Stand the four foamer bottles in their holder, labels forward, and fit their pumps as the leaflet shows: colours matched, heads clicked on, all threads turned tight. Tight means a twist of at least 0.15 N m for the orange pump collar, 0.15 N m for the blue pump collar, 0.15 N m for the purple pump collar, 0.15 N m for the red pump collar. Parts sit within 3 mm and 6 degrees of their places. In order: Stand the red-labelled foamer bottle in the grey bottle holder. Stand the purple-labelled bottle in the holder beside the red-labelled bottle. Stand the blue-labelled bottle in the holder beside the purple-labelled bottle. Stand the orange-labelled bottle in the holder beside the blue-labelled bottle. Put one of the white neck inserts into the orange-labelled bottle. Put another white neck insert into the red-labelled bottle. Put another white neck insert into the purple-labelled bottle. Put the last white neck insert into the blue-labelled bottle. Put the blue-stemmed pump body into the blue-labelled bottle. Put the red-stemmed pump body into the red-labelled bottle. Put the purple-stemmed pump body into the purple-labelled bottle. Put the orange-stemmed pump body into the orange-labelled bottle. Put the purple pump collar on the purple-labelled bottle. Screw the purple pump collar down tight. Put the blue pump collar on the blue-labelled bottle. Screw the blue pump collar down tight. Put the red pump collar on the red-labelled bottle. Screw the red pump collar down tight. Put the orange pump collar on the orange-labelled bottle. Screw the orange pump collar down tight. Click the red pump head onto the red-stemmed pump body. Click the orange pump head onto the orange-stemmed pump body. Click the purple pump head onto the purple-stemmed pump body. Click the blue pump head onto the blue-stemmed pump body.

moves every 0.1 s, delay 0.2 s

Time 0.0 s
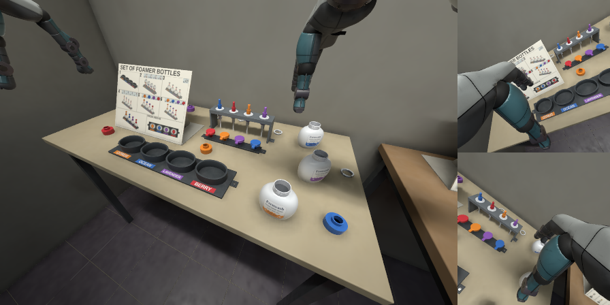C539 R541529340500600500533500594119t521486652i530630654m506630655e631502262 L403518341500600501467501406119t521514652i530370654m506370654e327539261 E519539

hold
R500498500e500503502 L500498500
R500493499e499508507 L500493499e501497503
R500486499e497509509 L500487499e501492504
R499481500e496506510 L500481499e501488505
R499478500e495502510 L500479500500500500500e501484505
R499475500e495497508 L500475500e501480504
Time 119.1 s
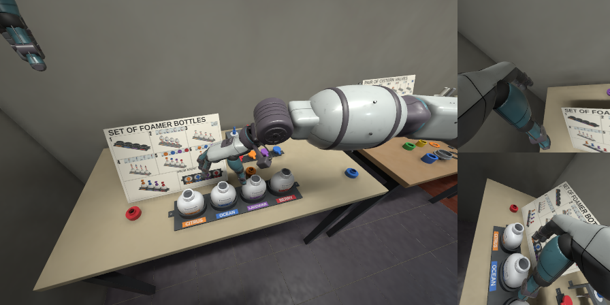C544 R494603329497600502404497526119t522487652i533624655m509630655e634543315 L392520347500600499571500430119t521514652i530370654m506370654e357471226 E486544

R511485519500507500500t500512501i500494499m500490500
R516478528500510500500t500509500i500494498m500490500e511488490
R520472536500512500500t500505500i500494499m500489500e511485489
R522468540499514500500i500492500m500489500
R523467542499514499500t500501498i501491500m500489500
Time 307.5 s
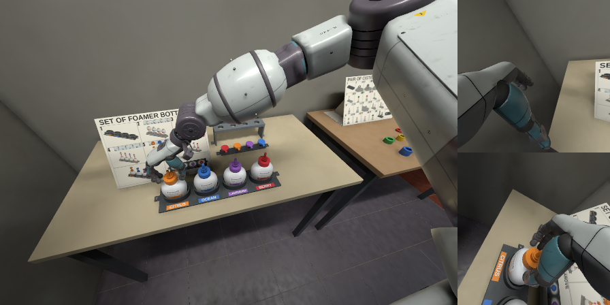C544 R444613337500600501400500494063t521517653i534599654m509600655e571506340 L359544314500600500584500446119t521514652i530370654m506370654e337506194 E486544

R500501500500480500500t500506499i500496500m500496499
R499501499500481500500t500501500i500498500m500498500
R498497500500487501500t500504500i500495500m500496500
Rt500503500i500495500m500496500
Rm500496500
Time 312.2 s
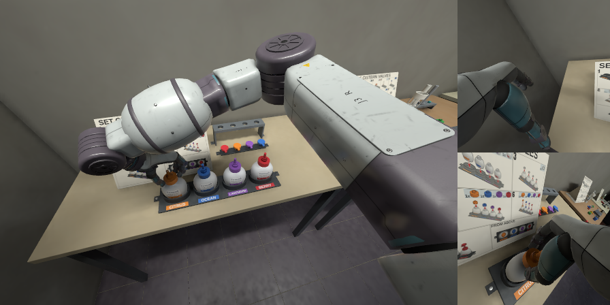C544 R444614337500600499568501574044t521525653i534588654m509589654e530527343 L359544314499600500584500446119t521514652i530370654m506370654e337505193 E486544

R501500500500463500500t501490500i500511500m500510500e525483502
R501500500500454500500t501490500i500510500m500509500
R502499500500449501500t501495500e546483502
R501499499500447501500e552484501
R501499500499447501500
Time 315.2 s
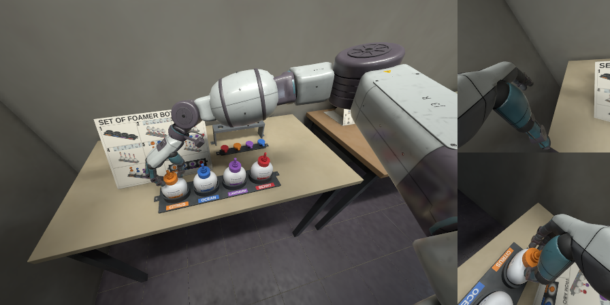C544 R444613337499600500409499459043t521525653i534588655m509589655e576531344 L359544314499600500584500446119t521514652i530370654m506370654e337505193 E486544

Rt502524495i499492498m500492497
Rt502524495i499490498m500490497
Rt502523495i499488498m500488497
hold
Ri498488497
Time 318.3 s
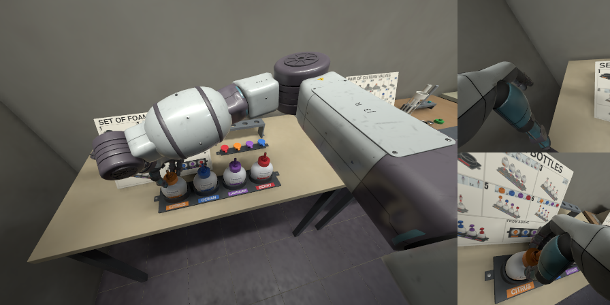C544 R445614336498600498543502590039t521527653i534586654m509587654e539534345 L359544314499600500584500446119t521514652i530370654m506370654e337505193 E486544

R501501501t500501500i500499500m500499500
R500500501t500499500i500501500m500501500
hold
R500500500500497500500t501500500i500501500m500501500
R500500499500491500500t501500500i500501500m500501500
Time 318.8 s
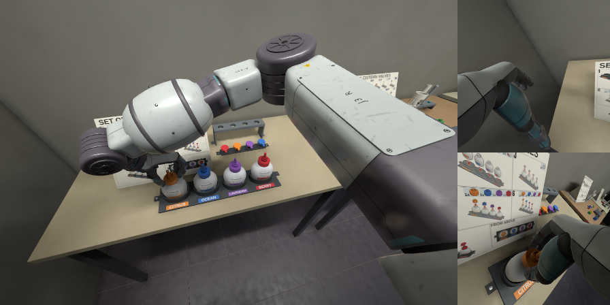C544 R445614336500600499568501574042t521525653i534587654m509588655e530527343 L359544314499600500584500446119t521514652i530370654m506370654e337505193 E486544

R501500499500481500500t501496500i500505500m500505500
R501500500500467500500t500492500i500510500m500510500e522486502
R501500500500456500500t500490500i500512500m500512500
R501499500500450501500t500493500e542482502
R501499500500448501500t500497500
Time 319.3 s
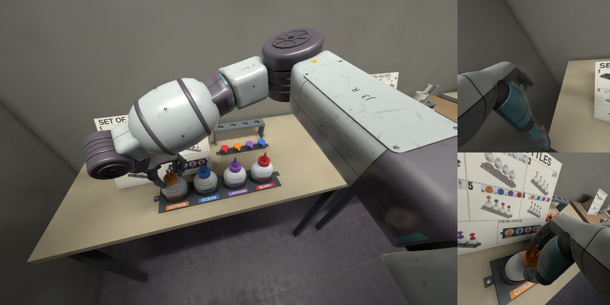C544 R445614336500600499546501589052t522521653i534593654m509593655e535524343 L359544314500600500584500446119t521514652i530370654m506370654e337505193 E486544

R501499500499448501500m500501500e556488501
R501500500499448501500e556491499
R501500500499447502500
R501499500499449502500e551493495
R501500500499453502500
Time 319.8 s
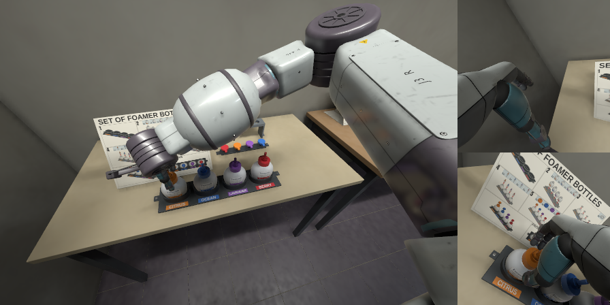C544 R445614336502600500460501592067t521514653i534601654m509602655e557516343 L359543314500600500584500446119t521514652i530370654m506370654e337505193 E486544

R500499501499457502500e523483493
R500500501498466501500
R499498501498475501500
R499500500498480501500e496480495
R500500501499482501500e486470492
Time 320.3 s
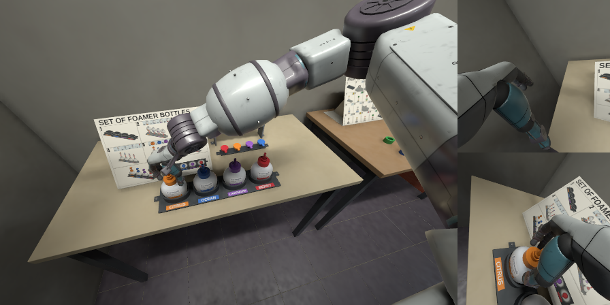C544 R445614337501600501407500537067t521514653i534601654m509602655e571510341 L359544314499600500584500446119t521514652i530370654m506370654e337505193 E486544

R500500501499482501500e487477494
R499498501500482500500t500503500i500497500m500497500e499500500
R499500500499481500500t500501500i500499500m500499500e515534509
R501501500499480500500t500508499i500496500m500496499e523554512 Le500501501
R501500502499479501500t500502500i500498500m500498500e522559511 Le500501500
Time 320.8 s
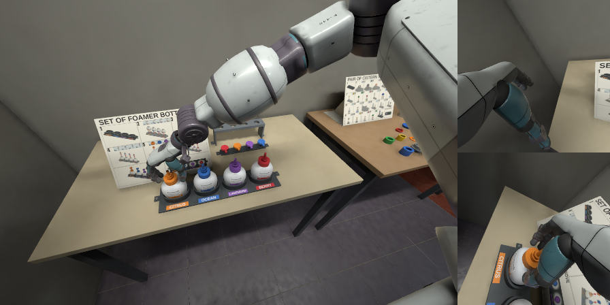C544 R444614337499600501400499504066t521515653i534601654m509601655e568501339 L359544314499600500584500446119t521514652i530370654m506370654e337505194 E486544

R501502501499479500500t500502500m500498500
R500499501500480500500t500499500m500500501
R499499499500481500500t500503500i500497500m500497500
R499500499500487500500t500504500i500495500m500495500
R500500500500494500500t500504500m500495500
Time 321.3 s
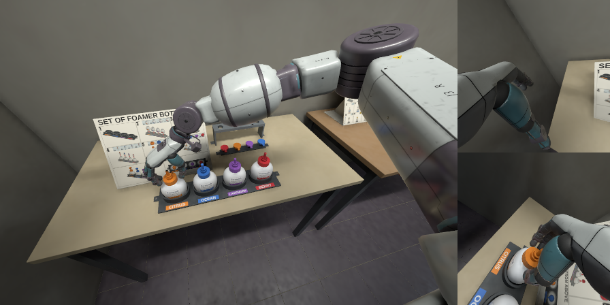C544 R444613337499600501405499469059t521519653i534598654m509598655e576525343 L359544314499600500584500446119t521514652i530370654m506370654e337505193 E486544

Rt500504500i500495500m500495500
Rt500504500i500495500m500495500
Ri500495500m500495500
Rt500503500i500495500m500495500
Rt500499500i500495500m500499500
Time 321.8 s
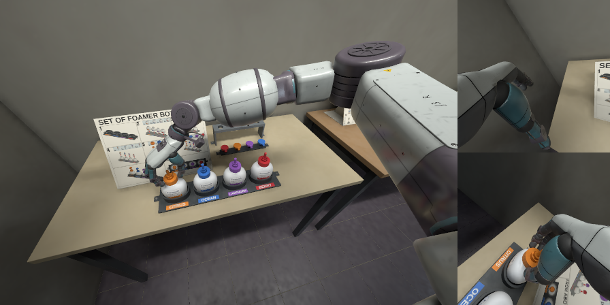C544 R444613337499600501409499458046t522524653i534591654m509591655e575530343 L359544314499600500584500446119t521514652i530370654m506370654e337505193 E486544

Rt500504499i500499499m500498499
Rt501513498i499496499m500494498
Rt502523495i499492498m500490497
Rt502524495i499490498m500489497
Rt501523495i499488498m499488497
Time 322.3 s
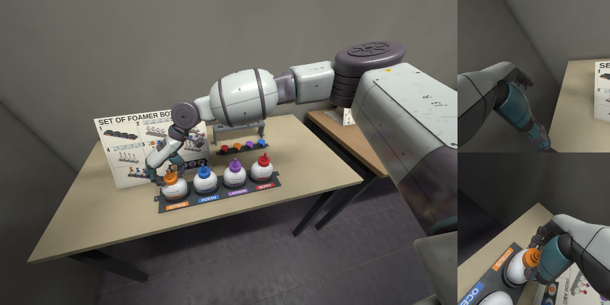C544 R444613337499600501409499458041t522526653i534588654m509588654e575530343 L359544314499600500584500446119t521514652i530370654m506370654e337505193 E486544

Rm499488496
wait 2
R500501500500503500500
R500502500500507500500
R500502499500515500500
R500503499500523499500e499466496
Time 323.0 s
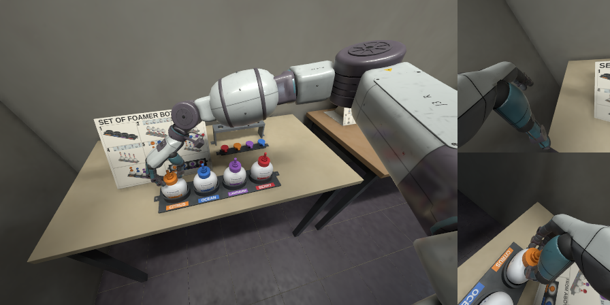C544 R444613337499600501408499461040t522527653i534587655m508587654e576530343 L359544314499600500584500446119t521514652i530370654m506370654e337505193 E486544

R500503500500527500500
R501503499500526500500
R501502499500524500500e497479496
R500503499500523499500e504505501
R500503499500524500500e510529504 Le500498501
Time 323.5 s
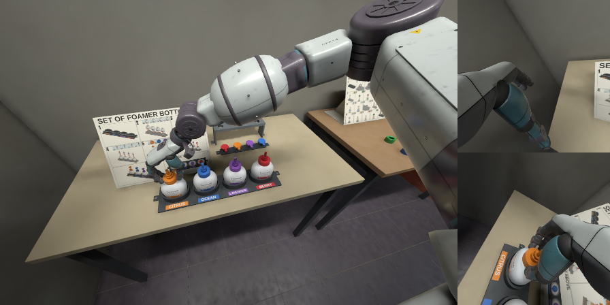C544 R444612336499600500400499499039t521527653i534586655m508587654e574513341 L359542314499600500584500446119t521514652i530370654m506370654e337505193 E486544

R500504500501530500500e511545506
R500503500501537500500e504543506
R500503500501543500500
R499503500501547499500e474519507
R499503500501550499500
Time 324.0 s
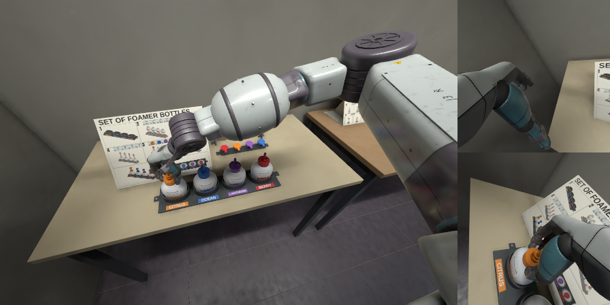C544 R444614336500600499413500549039t521527653i534586655m508587654e577526343 L359544314499600500584500446119t521514652i530370654m506370654e337505193 E486544

R499502500501551499500e451509506
R499502500501549499500
R499503500501546498500e446500502
R500503500501541497500e449499500
R500502500501537497500
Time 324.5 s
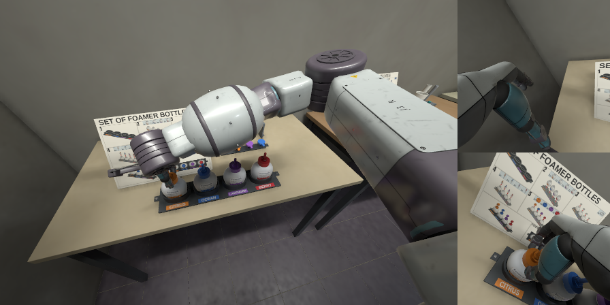C544 R444615336498600498479501598039t521527653i534586655m508587654e560534346 L359544314499600500584500446119t521514652i530370654m506370654e337505193 E486544

R500502500501534498500t505523495i498490497m500489497e464511498
R500502500500532498500e464498496
R500502500500531498500e465489495
R500502500500531498500e467483494
R501502500500526499500e474481494
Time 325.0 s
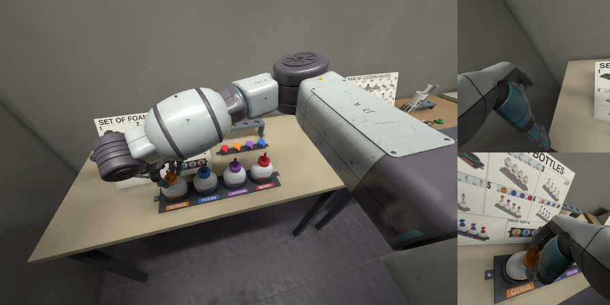C544 R444615336499600499539502592040t518527653i534586654m509588654e541535345 L359544314499600500584500446119t521514652i530370654m506370654e337505193 E486544

R501502500500519499500t508523495m499488497e481484495
R501502500500511499500
R501502500
Rt510523495
hold
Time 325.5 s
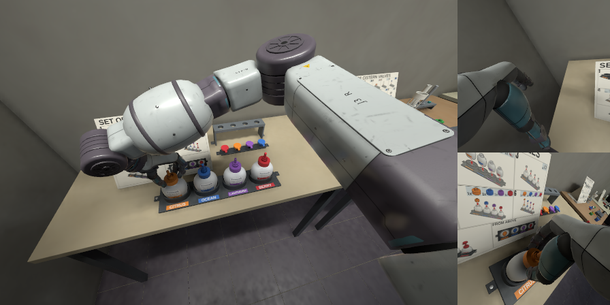C544 R444615337500600499567501574040t517527653i534586654m509588654e530527343 L359544314499600500584500446119t521514652i530370654m506370654e337505194 E486544

hold
Rt510521496i498491498m500489497
Rt511517497i498493499m500491498
R501501500t511514498i498495499m500493498
R501501500500499500500t509512498i498495499m499494498
R500501500500493500500t508510498i498496499
R500501500500488500500t507509499m499495499
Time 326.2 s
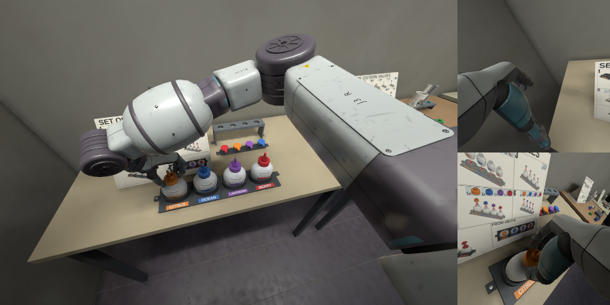C544 R444615336500600499566501575041t520527653i534586654m510588655e530527343 L359544314499600500584500446119t521514652i530370654m506370654e337505193 E486544

R500501500500486500500t505508499i499497499
R500501500500487500500
R500501501500492500500t502507499m500497499
Rt500507499
hold
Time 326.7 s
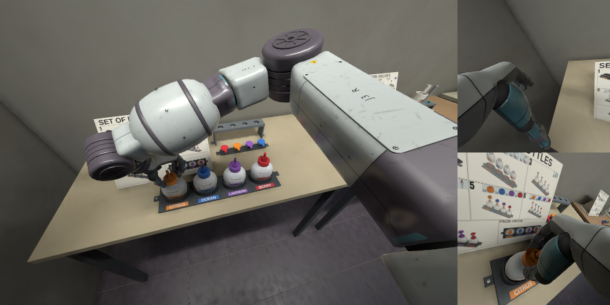C544 R444615336500600499550500587041t525526653i533588654m508587654e533525343 L359544314499600500584500446119t521514652i530370654m506370654e337505193 E486544

Rt499506499i500496500
hold
R500501500500499500500
R500501500500497500500t499506499
R500501500499496500500
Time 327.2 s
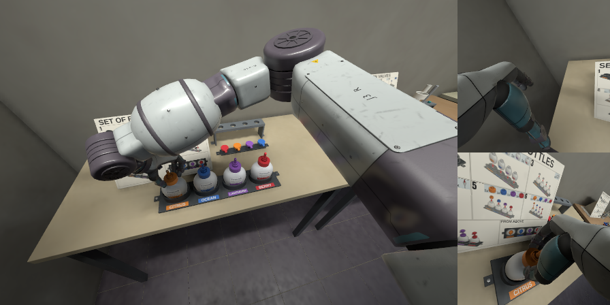C544 R444615337500600499549501587041t524526653i534587655m508587654e534525343 L359544314499600500584500446119t521514652i530370654m506370654e337505193 E486544

Ri499497499m501498500
hold
hold
R499500500t500503500i500498500m500499500
Rt501500500i500499500m499500500
R500499500t500499500i500501500
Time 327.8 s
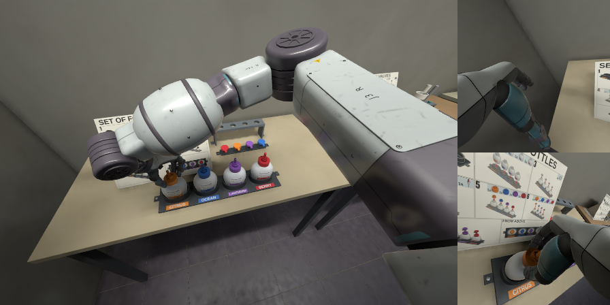C544 R445615336500600499546501589042t523526653i533588654m509587655e535525343 L359544314499600500584500446119t521514652i530370654m506370654e337505193 E486544

Rm500501500e498496499
R500500500t500499500i500501500
Rt500499500i500501500m500502500
R500496500t500495500i500505500m500505500
R500490500t499499500i500503500m500503500
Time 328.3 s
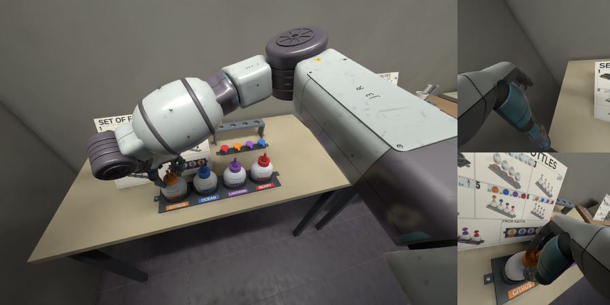C544 R444614336500600499546501589045t523524653i533589654m509589655e535524343 L359544314499600500584500446119t521514652i530370654m506370654e337505193 E486544

R500479500e502486498
R501471500t499503500e504479497
R506465503500496500500t499502500
R513467505500492500500
R525473510500486500500
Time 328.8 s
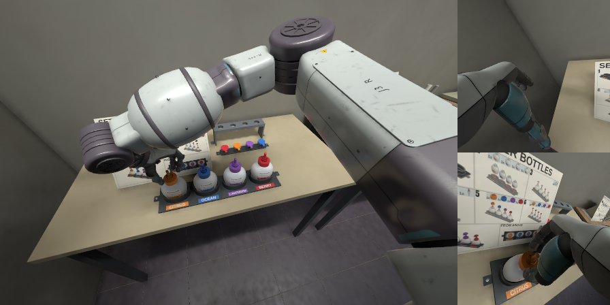C544 R445607336500600499546501589050t522523653i533592654m509592655e536519342 L359544314499600500584500446119t521514652i530370654m506370654e337505193 E486544

R535480514500480500500
R544487519500475500500e575488497
R547490520500472500500e583491492
R549491520500471500500e589494486
R549493520499471500500e591504481
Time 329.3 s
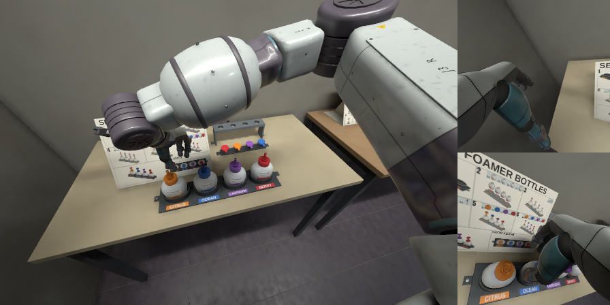C544 R458595342500600500519500598048t522524653i533592654m509592655e560511342 L359544314500600500584500446119t521514652i530370654m506370654e337506193 E486544

R547492522499471501500e590506474
R546497524499471501500e585512470
R541503529500471501500e574518470
R536508535500471501500e560520472
R531518540499472501500e546520477
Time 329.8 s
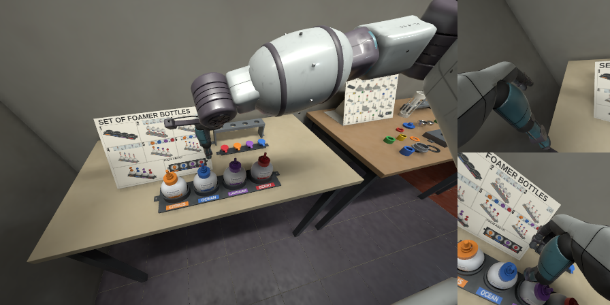C544 R482591352501600500469501595048t522524653i533592654m509592655e603511331 L359544314500600500584500446119t521514652i530370654m506370654e337506193 E486544

R527521544499472501500
R524521543499474501500e520509488
R522521539499476501500e510507494
R520518538500477501500e507509497
R518517537500478501500e503519502
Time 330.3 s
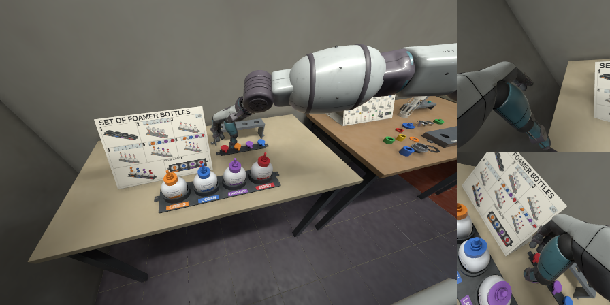C544 R497598372501600500427500568048t522524653i533592654m509592655e623519321 L359544314500600500584500446119t521514652i530370654m506370654e337506193 E486544

R517520536500479501500e499534506
R508522536500481501500e492541511
R498524535500483501500
R482527529500489500500
R473529523501495499500
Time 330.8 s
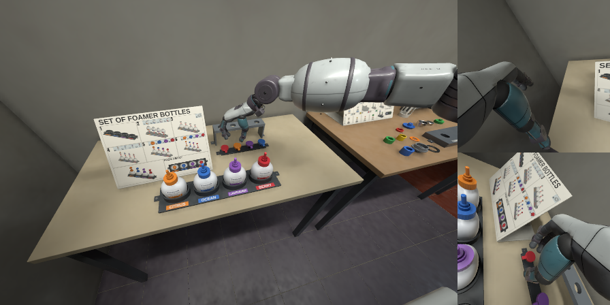C544 R506607390499600501407499537048t522524653i533592654m509592655e624531323 L359544314499600500584500446119t521514652i530370654m506370654e337505193 E486544

R471528515501498500500
R478526510e478511512
R488520505
R496513503
R500507500
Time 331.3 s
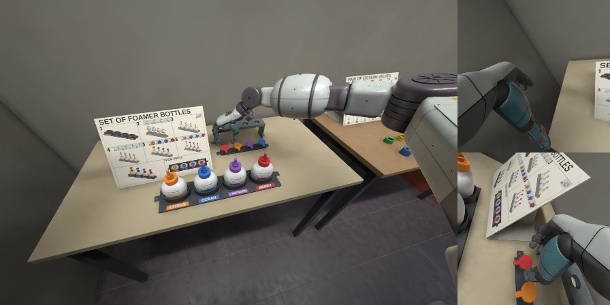C544 R495621401499600500404499526048t522524653i533592654m509592655e610542332 L359544314499600500584500446119t521514652i530370654m506370654e337505193 E486544

hold
hold
hold
R500503500
R500507500
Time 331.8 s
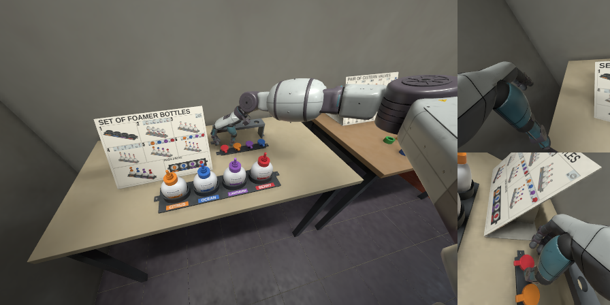C544 R494625402499600501404499527048t522524653i533592654m509592655e608543333 L359544314499600500584500446119t521514652i530370654m506370654e337505193 E486544

R500512500
R500515501
R500515501
R500514500t500502500i500499500m501498500
R500510499t499500500m500499500
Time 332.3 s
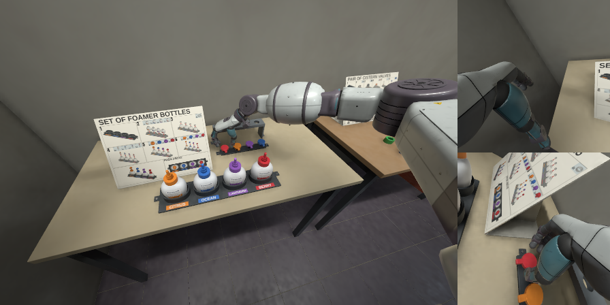C544 R494629402499600501404499527048t522524653i533592654m509592655e607545333 L359544314499600500584500446119t521514652i530370654m506370654e337505193 E486544

R500506500t500509499i500496500m500496499e498498501
R500502500t500501500i500499500m500498500e497496502
Rt500502500i500499500m500498500e499498501
Rt501512498i500494499m500493498
Rt501519496i499490498m500490497
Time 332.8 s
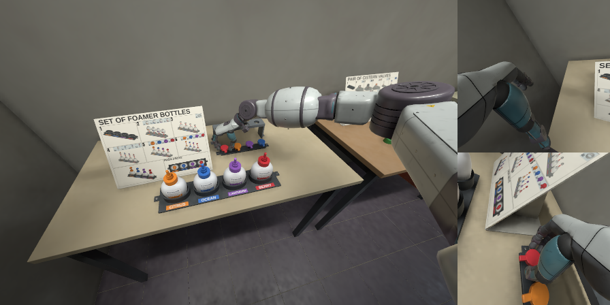C544 R494634402499600501404499527041t522528653i533589654m509589654e606546334 L359544314499600500584500446119t521514652i530370654m506370654e337505193 E486544

Rt502527493i499487497m499487496
Rt503530490i498486496m499486495
hold
Rt503532490i498484497m500484495
Rt503531490
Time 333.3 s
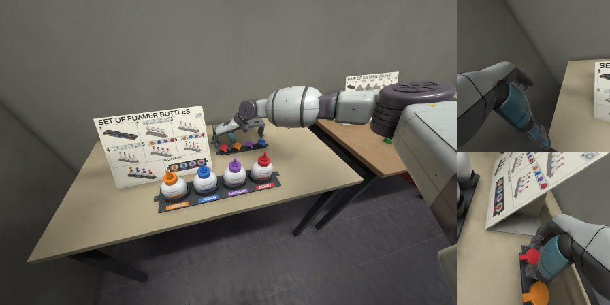C544 R494633402499600501404499527033t522532652i533586654m508585654e607546333 L359544314499600500584500446119t521514652i530370654m506370654e337505193 E486544

hold
hold
R500496500
R500490500
R502481498
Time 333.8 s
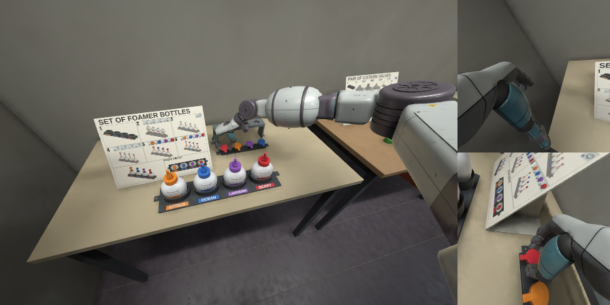C544 R494633402499600501404499527032t522532653i533585655m509585654e607546333 L359544314499600500584500446119t521514652i530370654m506370654e337505193 E486544

R506474494
R514468487
R521466480e530480483
R528468473e536481478
R532469469500500501500e539484474
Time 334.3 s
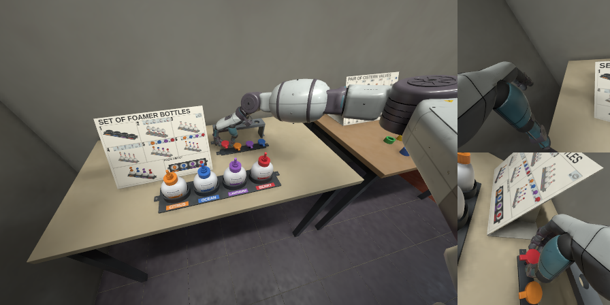C544 R496623399499600501404498527032t522532653i533585655m509585654e612542331 L359544314500600500584500446119t521514652i530370654m506370654e337505193 E486544

R534471467e540488471
R534471466499500501500e539490469
R534471466499500501500e538494467
R534471467e537494465
R534471467499500501500e536496463
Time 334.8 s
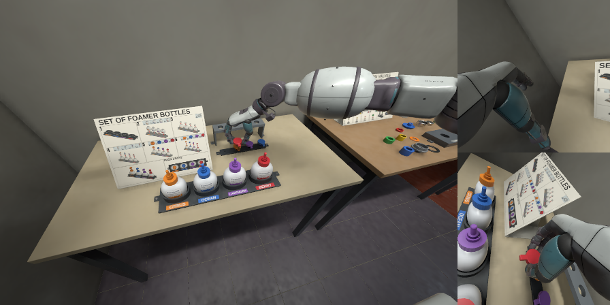C544 R512608384497600502404497527032t522532653i533585655m509585654e631534317 L359544314500600500584500446119t521514652i530370654m506370654e337506193 E486544

R533471467e533497463
R533474468499500501500e530500463
R530477470
R525486475
R518494482499499500500
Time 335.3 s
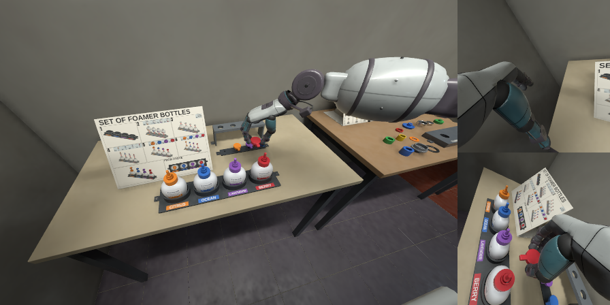C544 R528594367496600503404495527032t522532653i533585655m509585654e649533298 L359544314500600500584500446119t521514652i530370654m506370654e337506193 E486544

R510503490
R504506497
R501505500499500500500
hold
hold
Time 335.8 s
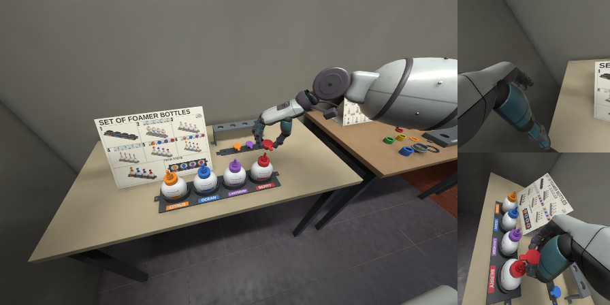C544 R536591359495600502404495526032t522532653i533585655m509585654e656535288 L359544314500600500584500446119t521514652i530370654m506370654e337506193 E486544

hold
R500503500499503500500
R500507500499505500500
R500511500500506500500
R500513499500505500500
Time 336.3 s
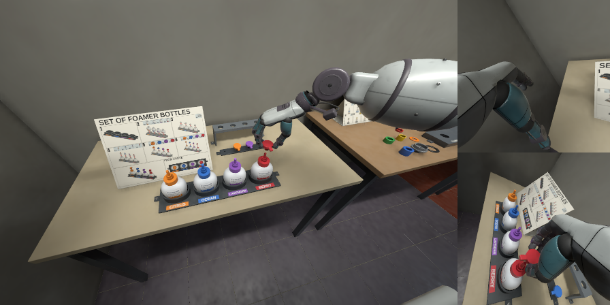C544 R536592359495600502404495528032t522532653i533585655m509585654e656535288 L359544314499600500584500446119t521514652i530370654m506370654e337506194 E486544

R500512499
R500509500
R500506501
R500505500
hold
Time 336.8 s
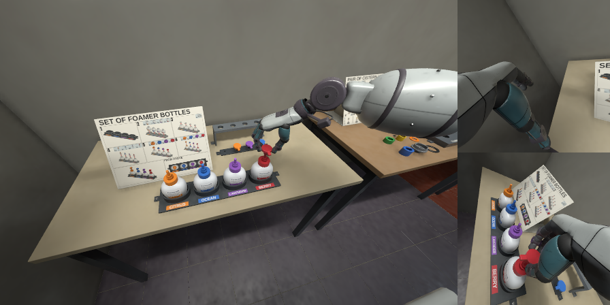C544 R536597359495600501406495534032t522532653i533585655m509585654e657536288 L359544314499600500584500446119t521514652i530370654m506370654e337506193 E486544

hold
hold
R501505501
R501508501
R500510500
R500511500
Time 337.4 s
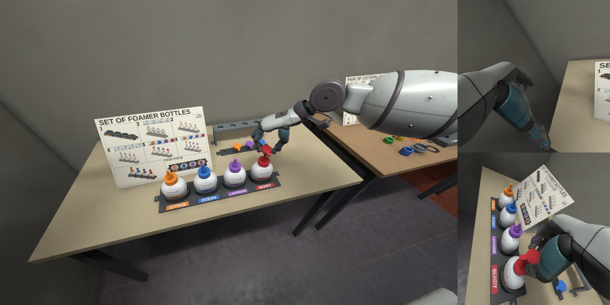C544 R536598359495600501406495534032t522532653i533585655m509585654e657537288 L359544314499600500584500446119t521514652i530370654m506370654e337506194 E486544

R501513500
R501513501
R501511501
hold
R501505500
